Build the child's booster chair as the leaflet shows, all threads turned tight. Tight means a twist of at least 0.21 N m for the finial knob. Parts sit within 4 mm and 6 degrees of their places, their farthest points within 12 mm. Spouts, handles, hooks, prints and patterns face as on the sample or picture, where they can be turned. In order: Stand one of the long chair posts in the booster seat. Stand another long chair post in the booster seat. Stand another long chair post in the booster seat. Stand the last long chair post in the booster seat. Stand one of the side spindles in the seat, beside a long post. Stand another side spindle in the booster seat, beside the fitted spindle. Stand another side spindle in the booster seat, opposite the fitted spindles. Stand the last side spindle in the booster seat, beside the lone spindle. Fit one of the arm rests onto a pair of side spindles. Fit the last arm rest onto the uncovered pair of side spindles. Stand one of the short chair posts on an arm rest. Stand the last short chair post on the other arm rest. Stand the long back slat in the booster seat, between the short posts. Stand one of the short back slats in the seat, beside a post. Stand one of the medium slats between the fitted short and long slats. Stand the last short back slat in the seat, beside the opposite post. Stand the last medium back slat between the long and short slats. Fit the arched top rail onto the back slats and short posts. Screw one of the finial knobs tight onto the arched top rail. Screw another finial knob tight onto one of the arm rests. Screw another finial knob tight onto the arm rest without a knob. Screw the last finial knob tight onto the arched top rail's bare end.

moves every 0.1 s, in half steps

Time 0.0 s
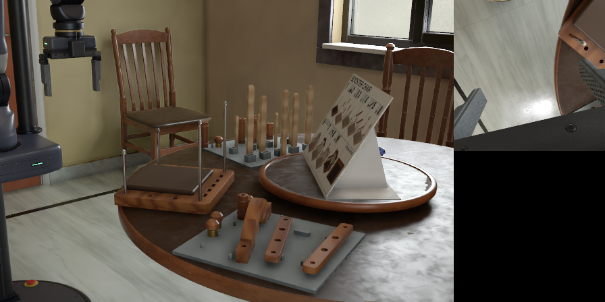C516 R413561585499600500577500564110e350480636

R498500499
R498494499
R498480499e500482500
R499464502e500464500
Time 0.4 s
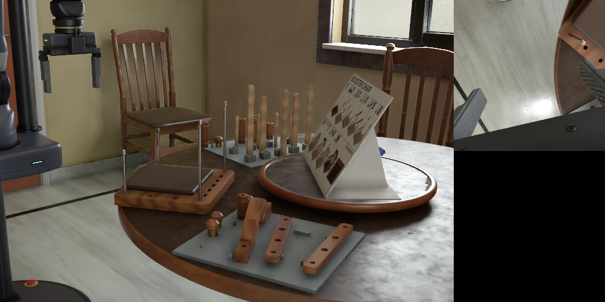C516 R413558585499600500577500564110e350478636

R499452502e499456502
R497448501e499458502
R498454499e499460502
R498458499e500460500
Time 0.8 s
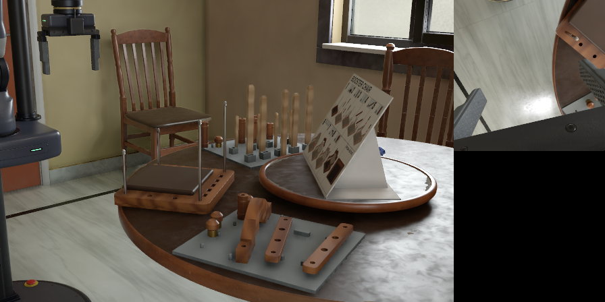C516 R413547585499600500577500564110e350469636

R498462499e500460500
R497468501e501460498
R497482501e504468498
hold
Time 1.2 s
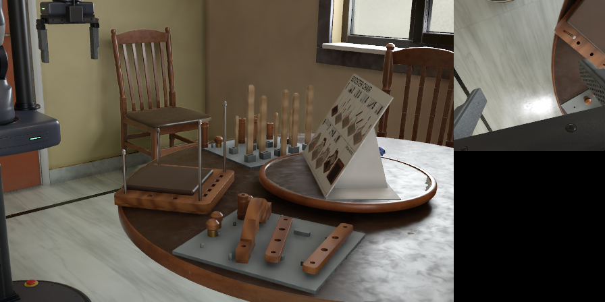C516 R413542585499600500577500564110e350461636

hold
hold
hold
hold
B501503502
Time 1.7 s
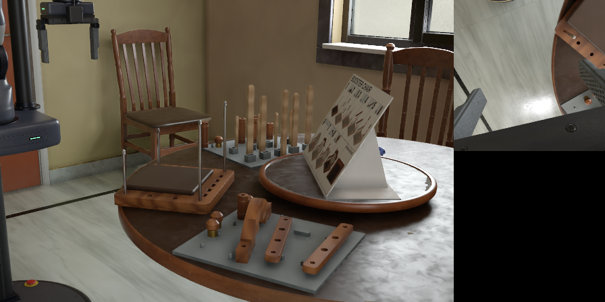C516 R413542585499600500577500564110e350461636

B502511509
B503522518
B505533526
B507543534
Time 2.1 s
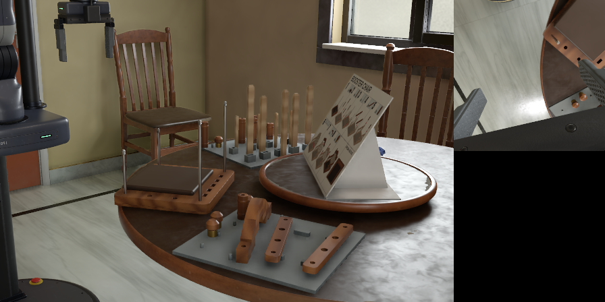C516 R424542594499600500574500568110e359461642

B508551541
B508557546
B508562550
B509564551
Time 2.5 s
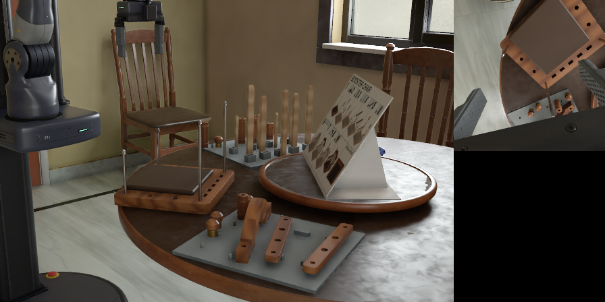C516 R453542622499600500564500577110e381461660

B509566553
B509565552
R497498501 B508562550
B508557546
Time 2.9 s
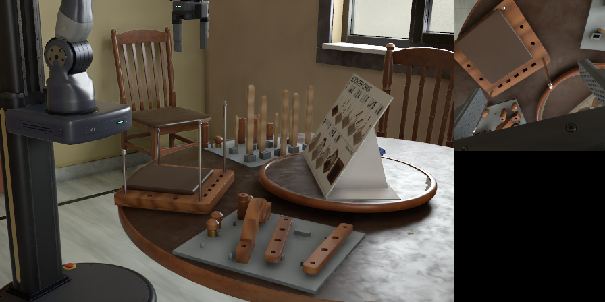C516 R481542659499600500551501586110e405461685

B507550540
B506542534
B505533527
B504522519
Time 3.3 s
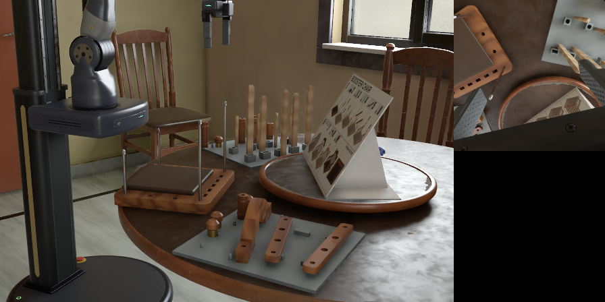C516 R497542685499600500541501591110e418461703

B502511509
hold
hold
hold
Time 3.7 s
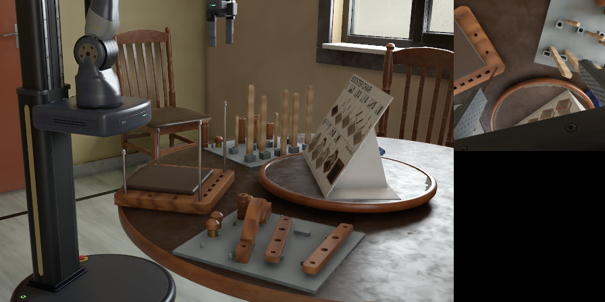C516 R498542689499600500540500592110e419461706

hold
R495502509501500503460
R490508520503502507460
R484524537505504510460
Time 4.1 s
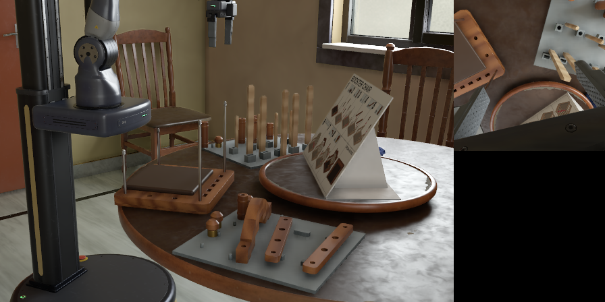C516 R498543691497600501540501591097e420461707

R479542553507504516460
R474556566509504520460
R471564574511504521461
R471568578511504521500
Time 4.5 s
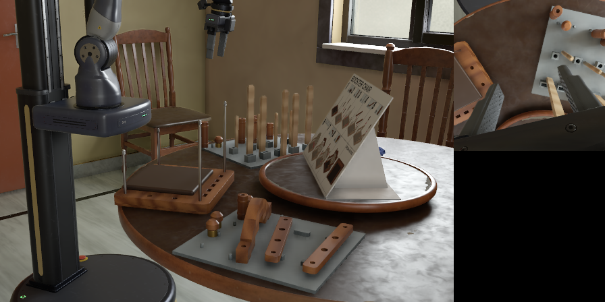C516 R493554705484598507543501590061e425462708

R472570577511504521500
R472572572511506521500
R474574569512506519500
R476580563510504518500
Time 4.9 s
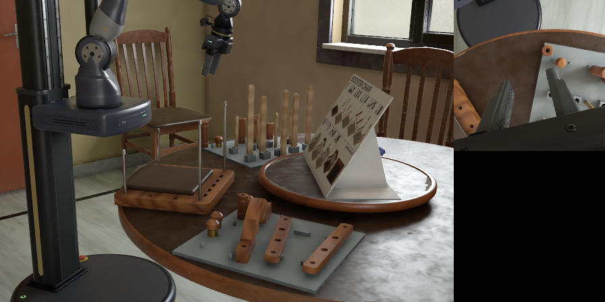C516 R487570721469594515546501589040e436466711

R479586553509504515500
R482592541507502511500
R487594529505502508500
R491588518505502503500
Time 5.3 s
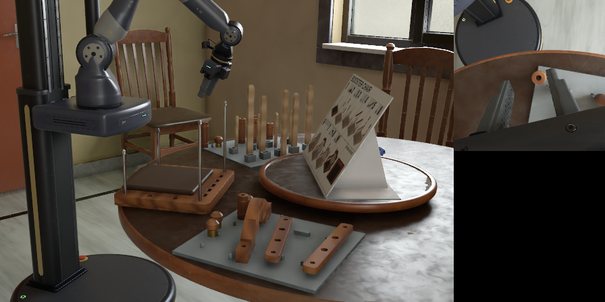C516 R483590731460589520548501588040e451474714

R495578509
R499554502500500500500
R500534500500500500500
R498514499
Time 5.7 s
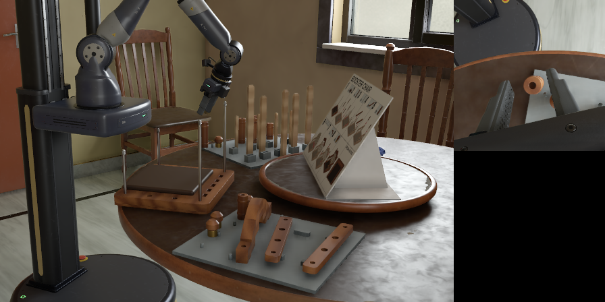C516 R483603732459589522548501588040e460481715

hold
R498498499
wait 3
R497498498
hold
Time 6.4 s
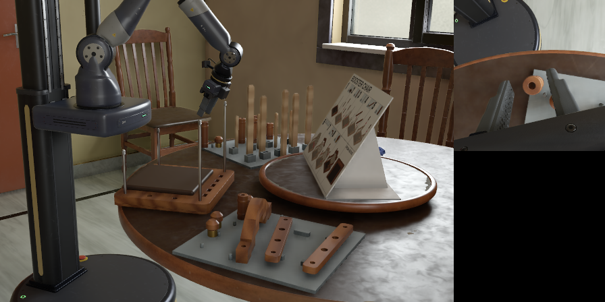C516 R483604732460589522548501587040e460481715

R497498498
hold
hold
R499516497
R499536497
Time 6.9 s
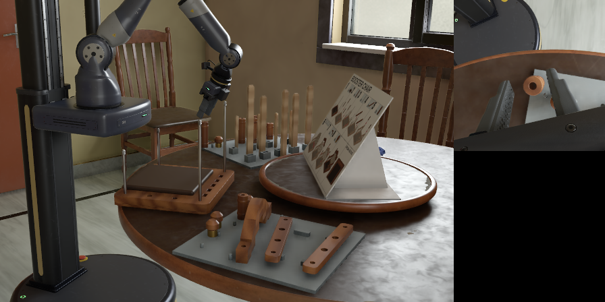C516 R483606732460589522548501588040e461482715

R499548497
R499550497
R499544497
R498534499
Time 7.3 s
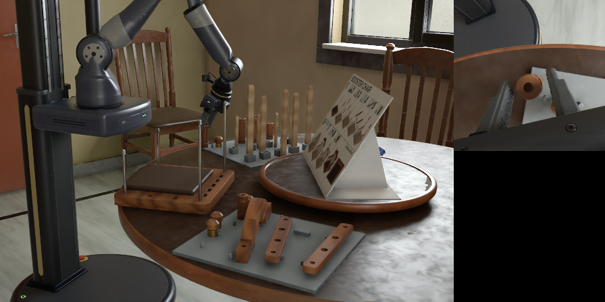C516 R483616732459589522548501588040e467489716

R498518499
hold
hold
R498498499500500500460
hold
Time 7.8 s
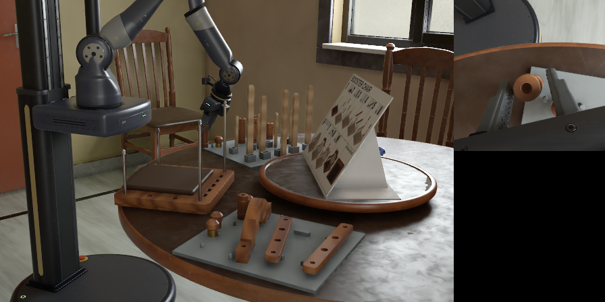C516 R483618732460589522548501587040e469490716

hold
hold
hold
hold
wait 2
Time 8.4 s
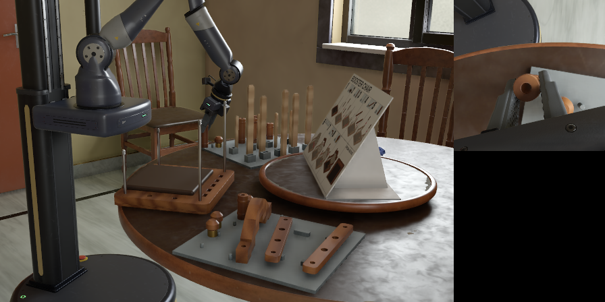C516 R483618732459589522548501587024e469490716

R498482499
R497464498
R497444493
R501430484
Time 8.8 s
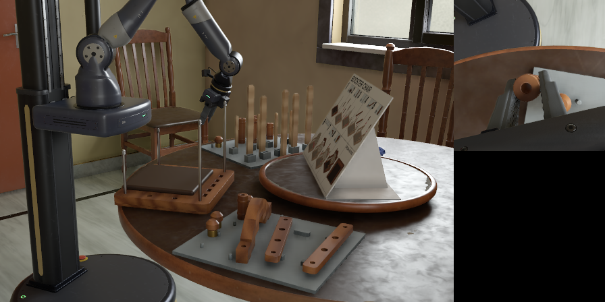C516 R483609731460589522548501587024e464486715

R508426460
R512432435
R516438416
R518442410
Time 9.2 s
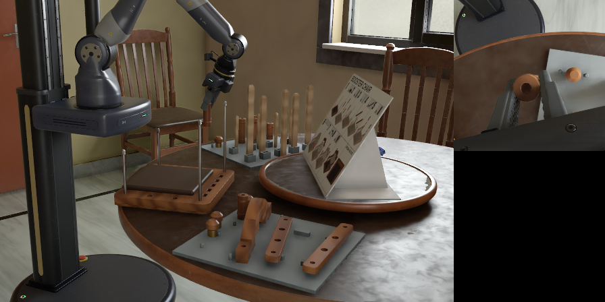C516 R486595716460589522549500587024e456478708

R518446410
R516446409
R516446409
R518446410
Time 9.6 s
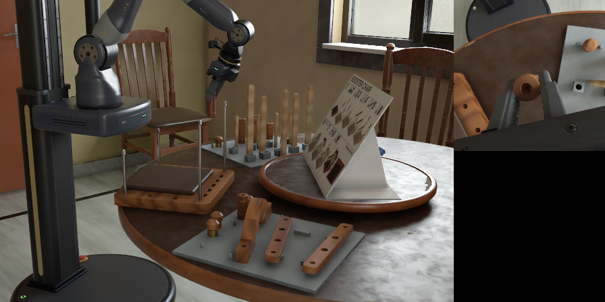C516 R490583697460589522549500587024e452476699

R518444410
R518446410
R516446409
R516446409
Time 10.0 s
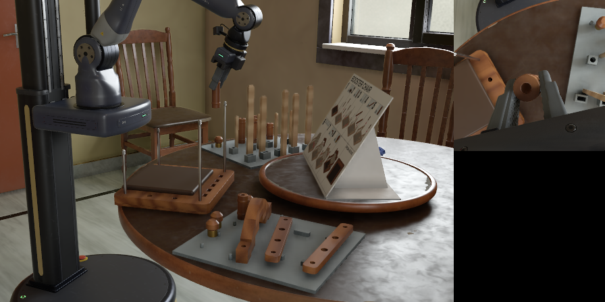C516 R494571677460589522549500587024e450476691

R518444410
R517446412
R517446412
R516450416
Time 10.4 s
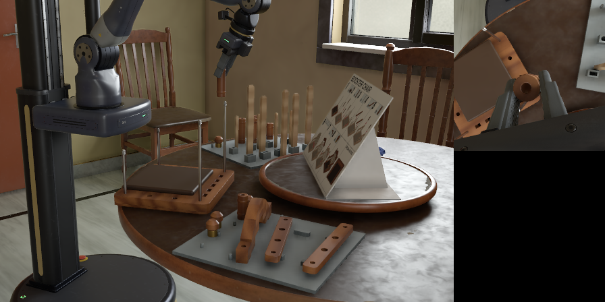C516 R499559657460589522549500587024e451480683

R513460426
R511474441
R506492464
R502508482
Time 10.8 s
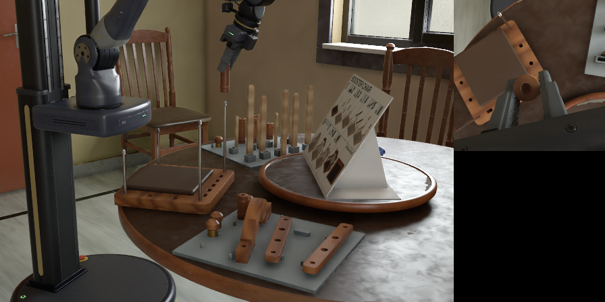C516 R501555646459589522549500587024e454485677

hold
hold
hold
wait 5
R499510502
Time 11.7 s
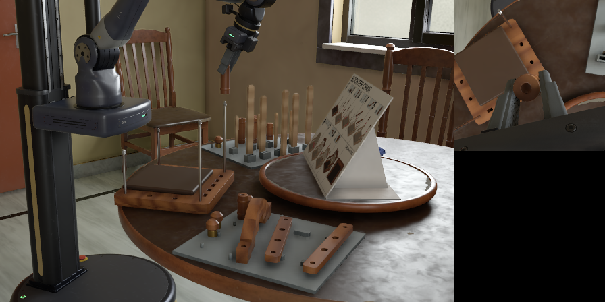C516 R501556646459589522549500587024e455485676

R499522502
R497524501
R497518501
R497516501
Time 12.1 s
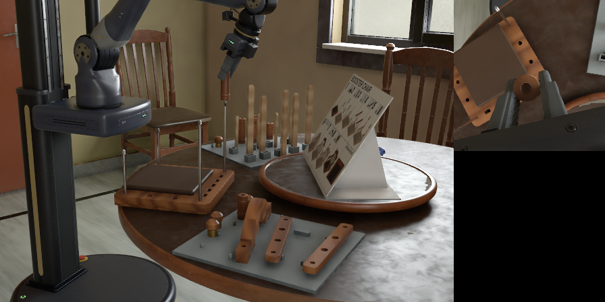C516 R501561646459589522549500587024e455486676

R499518502
R500530500
R497544501
R497562501
